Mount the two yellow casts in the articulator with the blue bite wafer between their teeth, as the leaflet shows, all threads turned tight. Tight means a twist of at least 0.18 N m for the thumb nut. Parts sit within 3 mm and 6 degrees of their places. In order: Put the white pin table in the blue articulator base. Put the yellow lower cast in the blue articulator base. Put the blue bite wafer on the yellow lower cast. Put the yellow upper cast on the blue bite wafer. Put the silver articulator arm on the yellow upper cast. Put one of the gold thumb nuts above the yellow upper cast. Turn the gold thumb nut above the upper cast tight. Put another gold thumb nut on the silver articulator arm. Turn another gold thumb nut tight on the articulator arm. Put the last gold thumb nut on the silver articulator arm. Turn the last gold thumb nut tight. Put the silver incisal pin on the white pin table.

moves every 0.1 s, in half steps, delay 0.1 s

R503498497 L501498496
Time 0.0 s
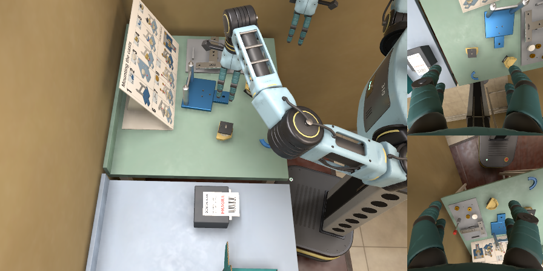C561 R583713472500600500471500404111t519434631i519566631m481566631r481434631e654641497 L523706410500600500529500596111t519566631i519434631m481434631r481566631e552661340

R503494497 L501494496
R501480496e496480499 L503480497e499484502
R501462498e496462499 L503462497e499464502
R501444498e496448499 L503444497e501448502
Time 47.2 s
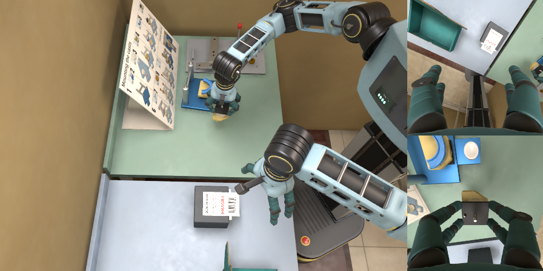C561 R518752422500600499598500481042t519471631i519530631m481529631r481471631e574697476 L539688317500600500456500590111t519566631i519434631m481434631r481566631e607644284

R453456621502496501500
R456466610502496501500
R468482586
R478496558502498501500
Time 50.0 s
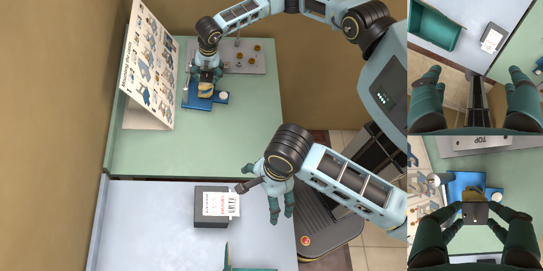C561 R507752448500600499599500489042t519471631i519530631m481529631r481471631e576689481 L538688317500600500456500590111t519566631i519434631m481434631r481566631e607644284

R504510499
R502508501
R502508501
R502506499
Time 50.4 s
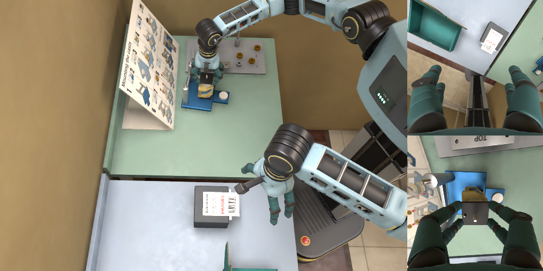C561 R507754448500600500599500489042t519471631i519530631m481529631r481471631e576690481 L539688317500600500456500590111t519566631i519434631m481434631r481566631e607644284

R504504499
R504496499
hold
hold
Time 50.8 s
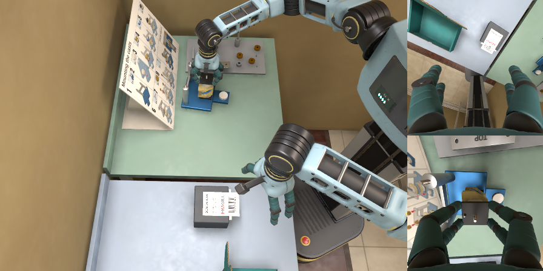C561 R507755448500600500599500489042t519471631i519529631m481529631r481471631e576690480 L539688317500600500456500590111t519566631i519434631m481434631r481566631e607644284

hold
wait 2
Rt500511497i500482495m500482495r500518495
R504498499500498500500t500504499i500493499m500493499r500507499
Rt500499500i500501500m500501500r500499500
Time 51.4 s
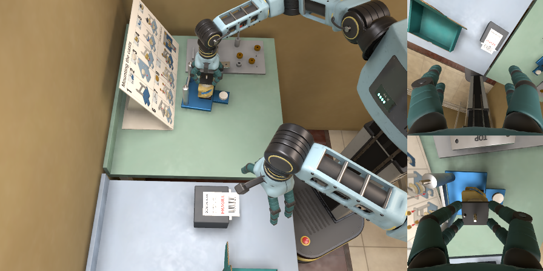C561 R507755448500600500599500490042t519471630i519530631m481530631r481471631e576690481 L539688317500600500456500590111t519566631i519434631m481434631r481566631e607644284

R504494499500496500500t500497500i500503500m500503500r500497500
R504474499t500495500i500505500m500505500r500495500
R504452499t500492500i500508500m500508500r500492500
R504440499i500506500
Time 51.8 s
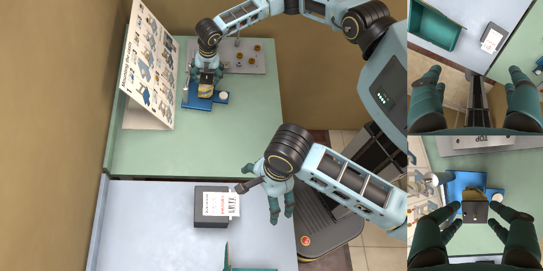C561 R507752448500600499600500491050t519467630i519533631m481533631r481467631e576690481 L538688317500600500456500590111t519566631i519434631m481434631r481566631e607644284

R504446499t500496501m500504500r500496500
R504464501
R504482499
hold
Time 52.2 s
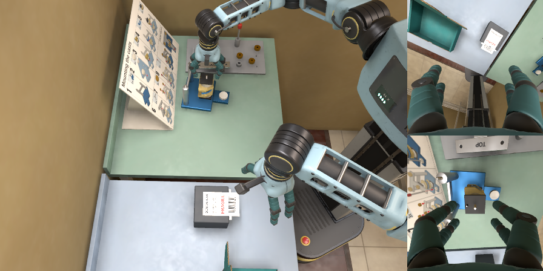C561 R507744448500600500600500491060t519461631i519538631m481538631r481462631e576685482 L539688317500600500456500590111t519566631i519434631m481434631r481566631e607644284

hold
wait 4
R506504523501500498500t500505500i500495500m500495500r500505500
R510510549501500496500
R516518584500500492500i500495500m500495500r500505500e520486517
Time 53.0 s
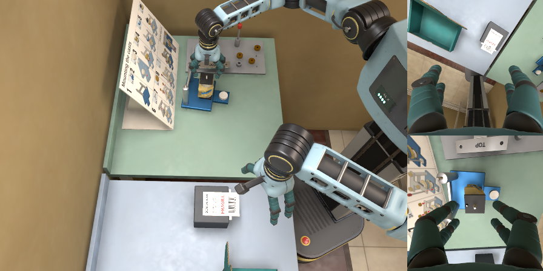C561 R507745450501600500600499491056t519464631i519536631m481536631r481464631e576684483 L539688317500600500456500590111t519566631i519434631m481434631r481566631e607644284

R522522607501500490500t500501500i500499500m500499500r500501500e526494516
R523526624501498490500t500506499i500492499m500492499r500508499
R525530631501498490500t500501500i500499500m500499500r500501500
R527536632501498490500t500507498i500489498m500489498r500511498
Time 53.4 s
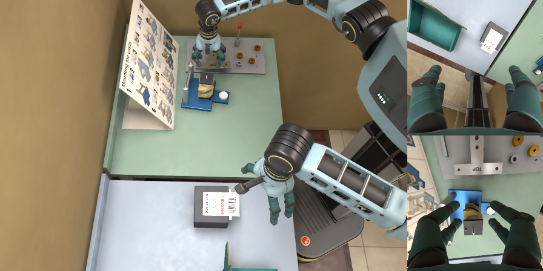C561 R510749468506600499599494492046t519468631i519531631m481531631r481469631e581684486 L539688317500600500456500590111t519566631i519434631m481434631r481566631e607644284

R526542629501500490500t499500500i500501500m500501500r500499500
R521548615503500490500
R519554596503498490500t500498501i500504501r500496501
R514550565502498492500
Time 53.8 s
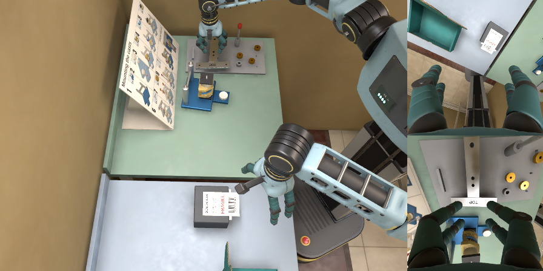C561 R513756488512599498599488492042t518470631i519529630m481529630r481471630e582684486 L539688317500600500456500590111t519566631i519434631m481434631r481566631e607644284

R508542536
R504526514
hold
hold
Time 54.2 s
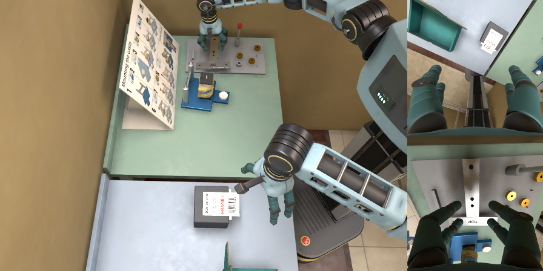C561 R514764496516599499599484493045t519469631i519531631m481531631r481469631e578687483 L538688317500600500456500590111t519566631i519434631m481434631r481566631e607644284

hold
hold
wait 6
R506496500
hold
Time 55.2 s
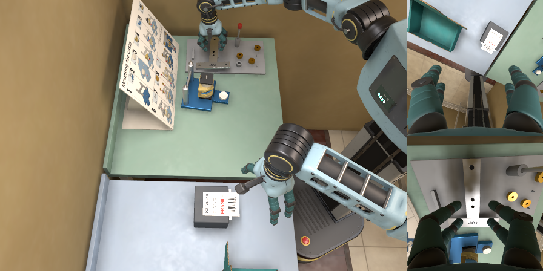C561 R514764496515599500599485493045t519469631i519531631m481531631r481469631e578687483 L539688317500600500456500590111t519566631i519434631m481434631r481566631e607644284

hold
hold
R507524498
R509550498
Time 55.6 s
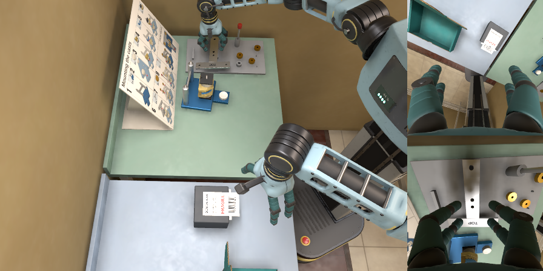C561 R514764497515599500599485493045t519469631i519531631m481531631r481469631e578688483 L539688317500600500456500590111t519566631i519434631m481434631r481566631e607644284

R509564498
R505560497
R502538499502500501500
hold
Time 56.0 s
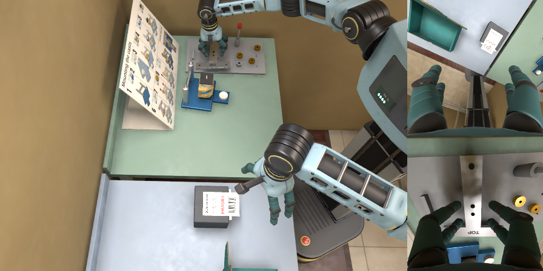C561 R515773497516599499599484493045t519469631i519531631m481531631r481469631e577693480 L539688317500600500456500590111t519566631i519434631m481434631r481566631e607644284

R504502499
hold
hold
Rt500506500i500494500m500494500r500506500
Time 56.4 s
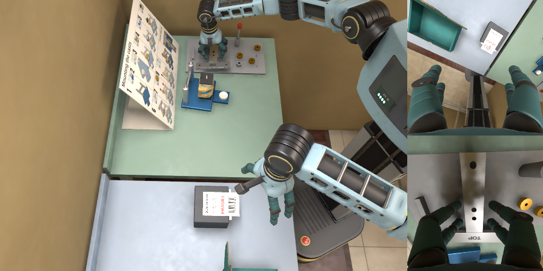C561 R515776497516599500599484493045t519469631i519531631m481531631r481469631e576694479 L539688317500600500456500590111t519566631i519434631m481434631r481566631e607644284

Rt500512500i500488500m500488500r500512500
Rt500512500i500488500r500512500
Rt500501500i500498500m500498500r500502500
Rt500504498i500492497m500493498r500508497
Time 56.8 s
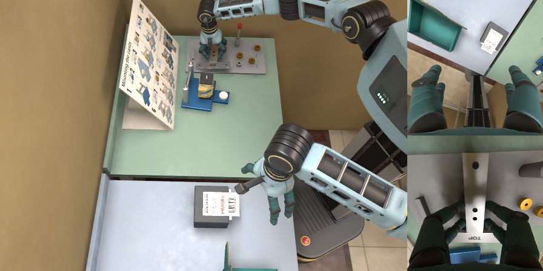C561 R515776497516599500599485493030t519477632i519524631m481523631r481476631e576694479 L538688317500600500456500590111t519566631i519434631m481434631r481566631e607644284

Rt500510495i500481492m500483493r500517493
R504494499t500516494i500476490m500477491r500524490
R502470499500504500500
R503440497501512502500t500514495
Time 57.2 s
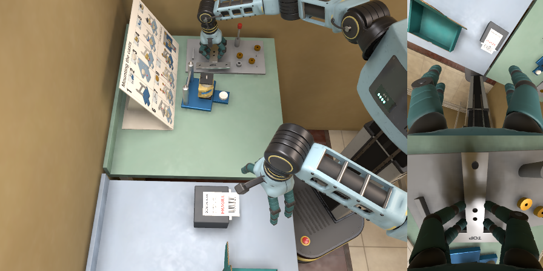C561 R515776497516599500599484493028t519478630i519522630m481522630r481478630e577693479 L538688317500600500456500590111t519566631i519434631m481434631r481566631e607644284

R503404490507542504500e526446539
R501380475510576507500e535440542
R495372446512604510500e534456533
R489380419512616510500e526480518
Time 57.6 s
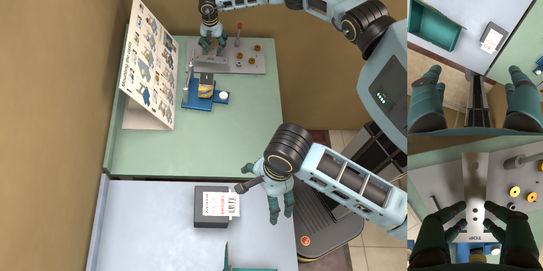C561 R514760495512599500593489464028t519478630i519522630m481522630r481478630e582684486 L539688317500600500456500590111t519566631i519434631m481434631r481566631e607644284

R483402392510618509500e506492506
R478426374508612509500
R473448360506598508500
R473464354504586507500
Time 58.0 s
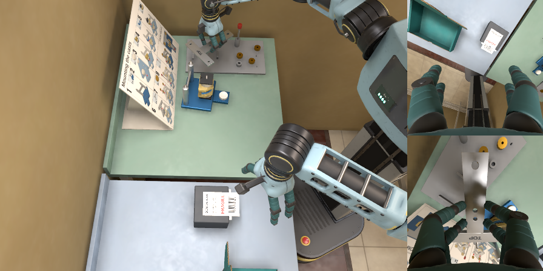C561 R510745476506600501550498413028t519478630i519522630m481522630r481478630e582682487 L539688317500600500456500590111t519566631i519434631m481434631r481566631e607644284

R477476363502582509500e448470480
R480484381500584508500
R487494412498570508500
R492502443498552506500
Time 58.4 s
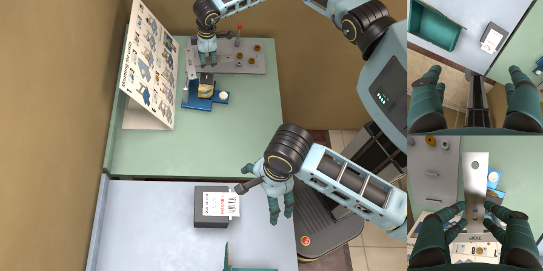C561 R506741453502600501502501400028t519478630i519522630m481522630r481478630e574681483 L538688317500600500456500590111t519566631i519434631m481434631r481566631e607644284

R498504472499528504500
hold
R503498497498504501500
hold
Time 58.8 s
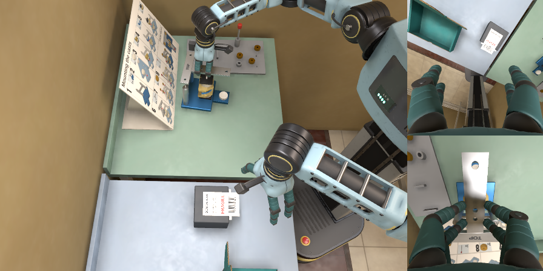C561 R504742448501600501485501401028t519478630i519522630m481522630r481478630e573683482 L538688317500600500456500590111t519566631i519434631m481434631r481566631e607644284

hold
hold
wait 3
R504500501
R504504501
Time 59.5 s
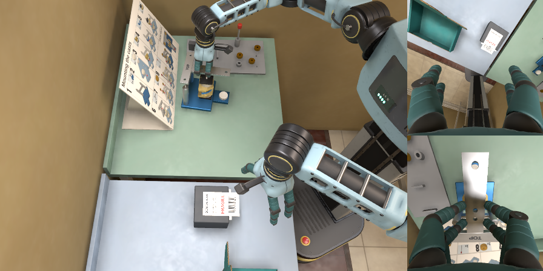C561 R504742448501600500484500401028t519478630i519522630m481522630r481478630e574683482 L538688317500600500456500590111t519566631i519434631m481434631r481566631e607644284

R504508501501498502500
R504508499
R506508500499498502500
R506508500499498502500
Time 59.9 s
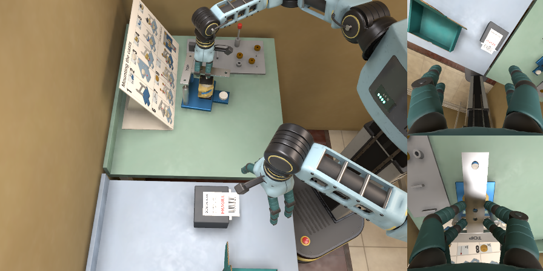C561 R504744449500600500485500401028t519478630i519522630m481522630r481478630e574684482 L538688317500600500456500590111t519566631i519434631m481434631r481566631e607644284

R504510499
R504510499
R504510499
R504510499
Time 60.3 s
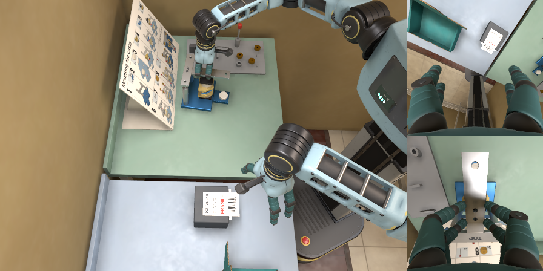C561 R504746449499600500486500401028t519478630i519522630m481522630r481478630e574684482 L539688317500600500456500590111t519566631i519434631m481434631r481566631e607644284

R504510499
R504508499
R504508501t500513496m500478491
R504510501
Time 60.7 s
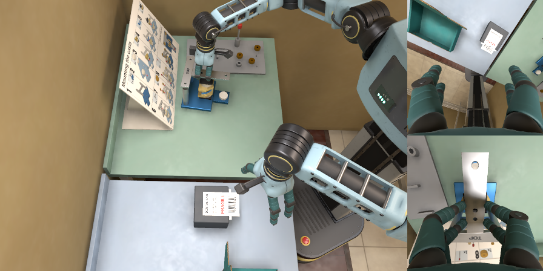C561 R504748449499600500486500401028t519478630i519522630m481522630r481478630e574685482 L538688317500600500456500590111t519566631i519434631m481434631r481566631e607644284

R504510499
R504510499
R504508499
R504510499
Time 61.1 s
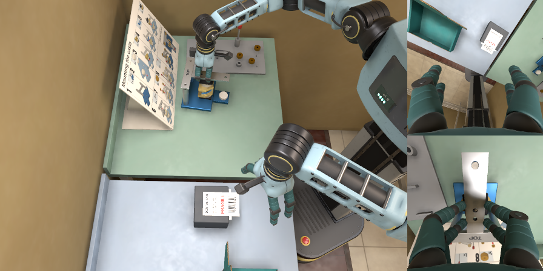C561 R504751449499600500486500401028t519478630i519522630m481522630r481478630e574686481 L538688317500600500456500590111t519566631i519434631m481434631r481566631e607644284

R504510499
R502510499
R504496499
hold
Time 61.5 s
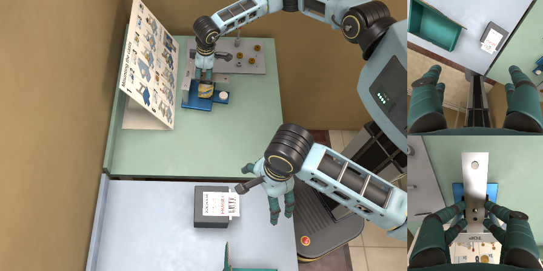C561 R505752448499600500486500401028t519478630i519522630m481522630r481478630e574687481 L539688317500600500456500590111t519566631i519434631m481434631r481566631e607644284

hold
hold
hold
hold
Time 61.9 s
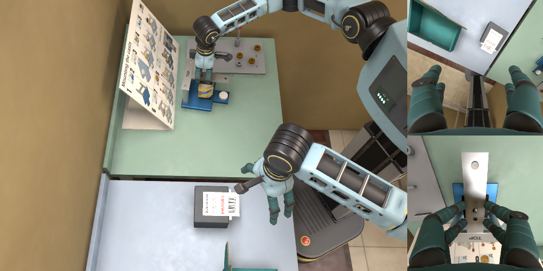C561 R504752449499600500486500401028t519478630i519522630m481522630r481478630e574687481 L538688317500600500456500590111t519566631i519434631m481434631r481566631e607644284

Rt500511497i500480493m500480492r500520493
R502498501499498502500t500505499i500491497m500491497r500509497
Rt500499500i500501500m500501500r500499500
R502496499500496500500t500498500i500503500m500503500r500498500
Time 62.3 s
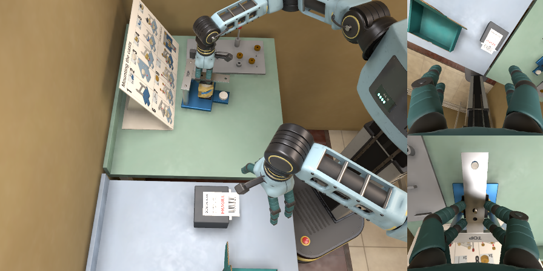C561 R504752449499600500487500401029t519477630i519523630m481522630r481477630e574687481 L539688317500600500456500590111t519566631i519434631m481434631r481566631e607644284

R504496499t500496500i500504500m500504500r500496500
R504492499t500496500i500504500m500504500r500496500
R504474499
R506454502500494500500t500497500i500503500m500503500r500497500
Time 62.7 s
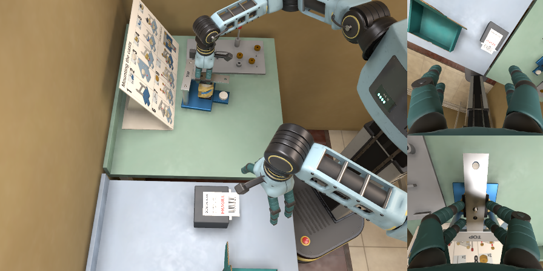C561 R504751449499600500488500401037t519473630i519527630m481527630r481473631e574686481 L539688317500600500456500590111t519566631i519434631m481434631r481566631e607644284

R512450508500462500500
R522460517500426500500i500502501m500502501e508444521
R532478524500412500500t500499501e523454526
R541492531500418500500r500499501e541500523
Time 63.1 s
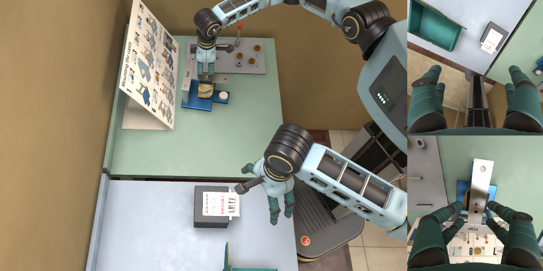C561 R506745450499600500507500400041t519471630i519529630m481529631r481471631e575680484 L538688317500600500456500590111t519566631i519434631m481434631r481566631e607644284

R548502535500428500500e552544516
R555506546502430501500e567560514
R574516564502420501500e590562515
R594526583502406501500e611562513
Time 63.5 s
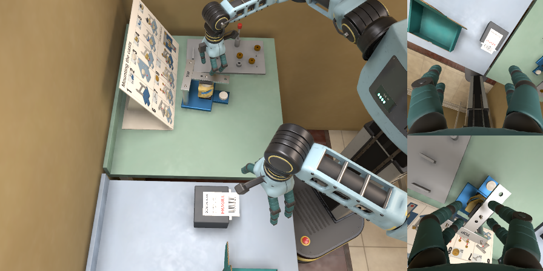C561 R514744457499600499557500418043t519470631i519530631m481530631r481470631e587687488 L539688317500600500456500590111t519566631i519434631m481434631r481566631e607644284

R604534592502392501500e620550509
R605536595504384501500e617530506
R600536589504378499500e611530494
R599536587504374499500e604534481
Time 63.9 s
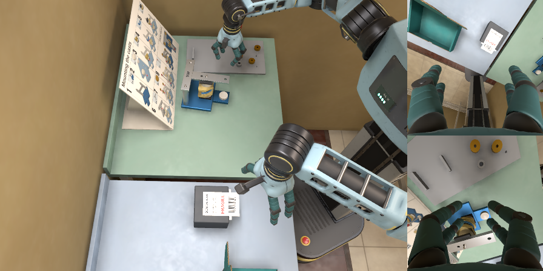C561 R531750473499600499595501468043t519470631i519530631m481530631r481470631e609694489 L539688317500600500456500590111t519566631i519434631m481434631r481566631e607644284

R598536584502374499500e599540471
R598536584502374499500e592536465
R598538584502374499500e584540457
R598540584502386501500e575536454
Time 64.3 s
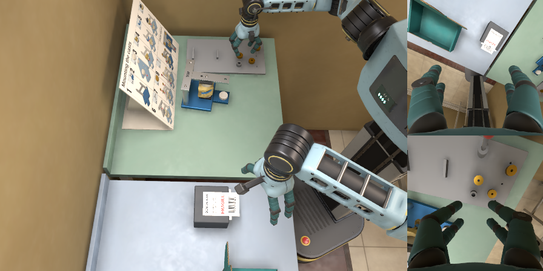C561 R545755486499600499594501533043t519470631i519530631m481530631r481470632e622699485 L539688317500600500456500590111t519566631i519434631m481434631r481566631e607644284

R595544579500424500500e563536452
R585546570e549524463
R563546548e528514475
R537540528e515508486
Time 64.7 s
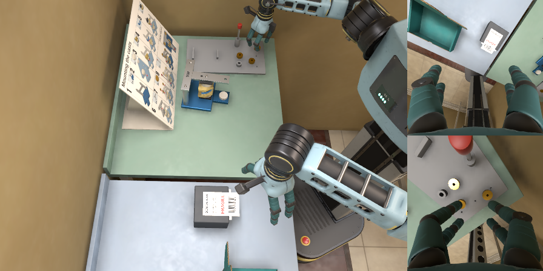C561 R562763502499600499565501576043t519470631i519530631m481530631r481470632e635705477 L539688317500600500456500590111t519566631i519434631m481434631r481566631e607644284

R517524512502500499500
hold
hold
hold
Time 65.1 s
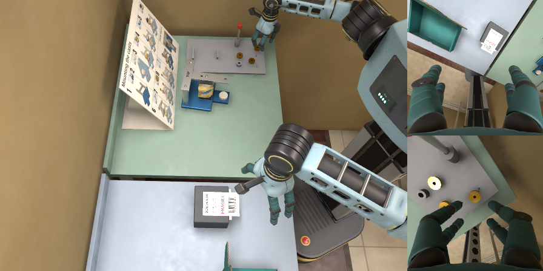C561 R565768504500600500565500576043t519470631i519530631m481530631r481470632e636705476 L538688317500600500456500590111t519566631i519434631m481434631r481566631e607644284

hold
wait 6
R501500498
hold
hold
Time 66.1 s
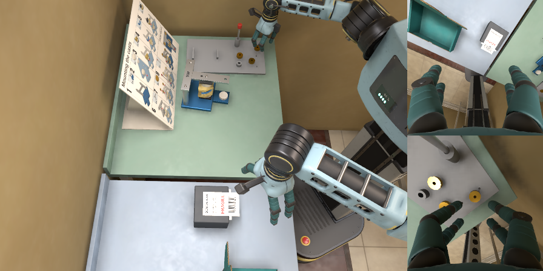C561 R565768504500600500565500576043t519470631i519530631m481530631r481470632e636705476 L539688317500600500456500590111t519566631i519434631m481434631r481566631e607644284

hold
R502522501500508500500t500503500i500497500m500497500r500503500
R500542500500514500500t500503499i500496499m500496499r500504499
R500554500500514500500t500508498i500487497m500487497r500513497
R501548498t500503499i500496499m500495499r500505499
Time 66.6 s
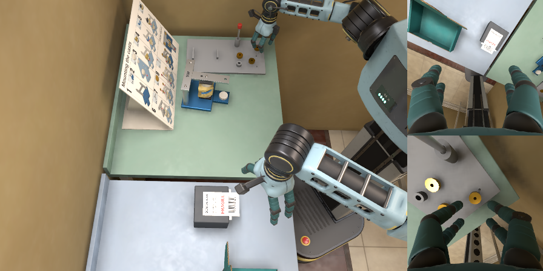C561 R565771504500600500568500573039t519472631i519528631m481528631r481472631e635706475 L539688317500600500456500590111t519566631i519434631m481434631r481566631e607644284

R502532499t500509498i500487497m500487497r500513497
Rt500499501i500503501m500503501r500497501
hold
Ri500506502
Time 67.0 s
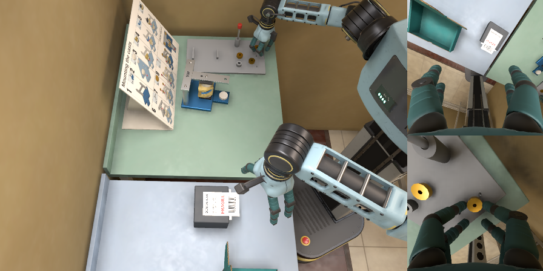C561 R565778504500600500571500571026t519478630i519520630m481519630r481481630e634708474 L539688317500600500456500590111t519566631i519434631m481434631r481566631e607644284

Ri500503501
Rt500505501i500495501m500495501r500504501
Rt500508500i500492500m500493500r500507500
Rt500504499i500494499m500495499r500506499
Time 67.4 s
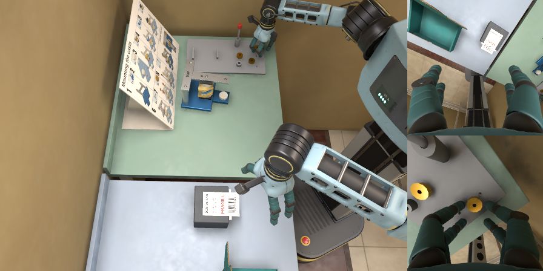C561 R565778504500600500570500571031t519476631i519524631m481523631r481476631e634708474 L539688317500600500456500590111t519566631i519434631m481434631r481566631e607644284

Rt500507497i500489496m500489496r500512496
Rt500510496i500484494m500485494r500515494
hold
Rt500510497i500485495m500491497r500509497
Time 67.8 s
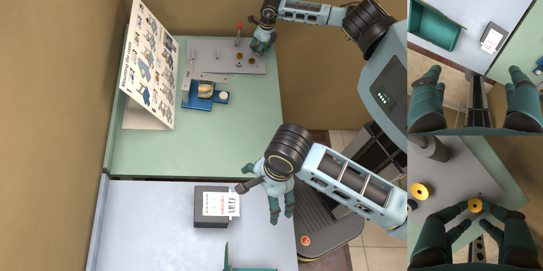C561 R565778504500600500570500571020t519482630i519518630m481510627r481490627e634708474 L539688317500600500456500590111t519566631i519434631m481434631r481566631e607644284

Rt500510497i500484495
hold
Ri500484494
hold
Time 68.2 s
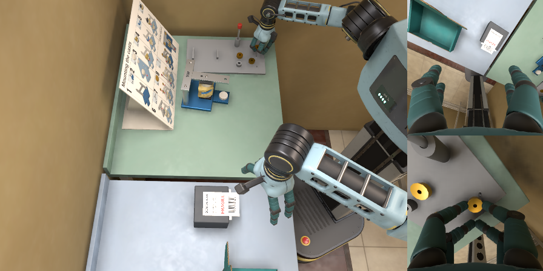C561 R565778504500600500570500571020t519482630i519518631m481507627r481494627e634708474 L539688317500600500456500590111t519566631i519434631m481434631r481566631e607644284

hold
R502494499
R502470499
R501438496e509488505
R493398489e507482511
R479374479499498502500
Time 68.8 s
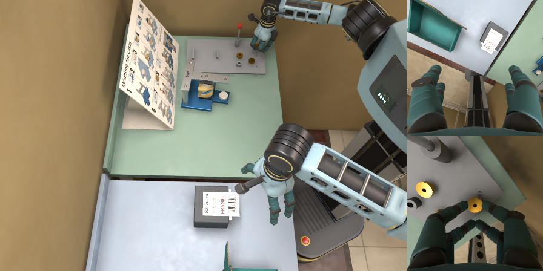C561 R565774504500600500570500571020t519482630i519518631m481507627r481494627e635707475 L539688317500600500456500590111t519566631i519434631m481434631r481566631e607644284

R453380456500488500500
R427400436500470500500
R413428423500434500500
R408448418498398499500e422472543
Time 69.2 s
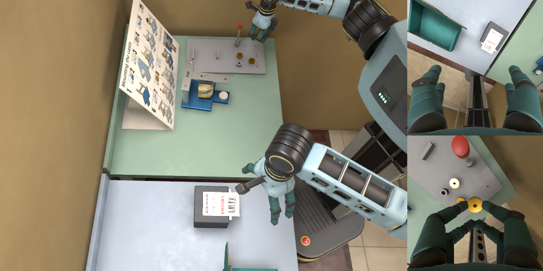C561 R556752496500600500563500578020t519482630i519518631m481507627r481494627e629702481 L539688317500600500456500590111t519566631i519434631m481434631r481566631e607644284

R410462418498374499500e416466543
R412464419498366499500e409460539
R412464419499364502500e402456533
R410464418499364502500
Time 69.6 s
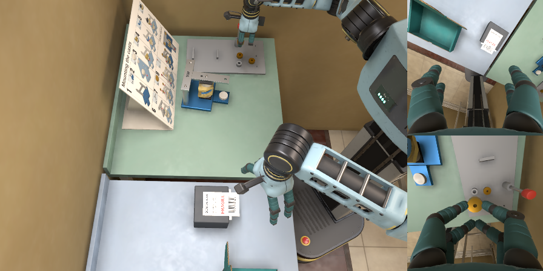C561 R542746484501600500505500600020t519482630i519518631m481507627r481494627e618698486 L538688317500600500456500590111t519566631i519434631m481434631r481566631e607644284

R405464415498366501500
R401462412498370501500
R396462408498372501500
R396464408499372502500
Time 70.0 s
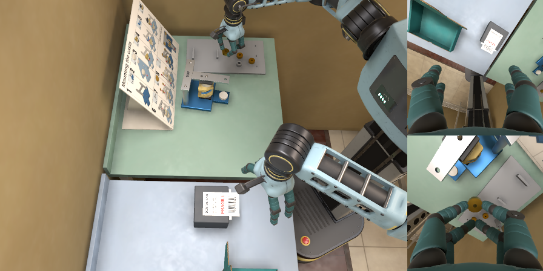C561 R525741470501600500432501573020t519482630i519518631m481507627r481494627e599688490 L539688317500600500456500590111t519566631i519434631m481434631r481566631e607644284

R411472421499372502500
R431482437499378502500
R458494460498402501500
R475500478497432503500
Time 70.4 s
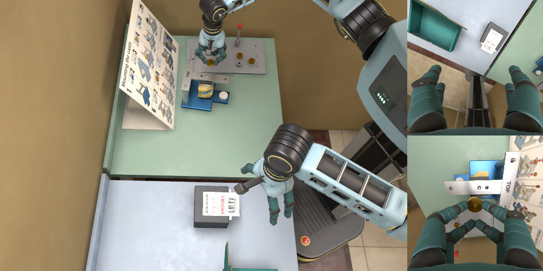C561 R509736455501600501400501507020t519482630i519518631m481507627r481494627e578671487 L538688317500600500456500590111t519566631i519434631m481434631r481566631e607644284

R490502491497462503500
hold
hold
hold
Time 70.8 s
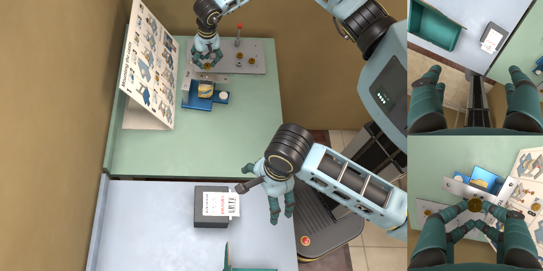C561 R506737453500600500403500475020t519482630i519518631m481507627r481494627e574666485 L539688317500600500456500590111t519566631i519434631m481434631r481566631e607643284

R502498499
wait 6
R504496499
R506496500
hold
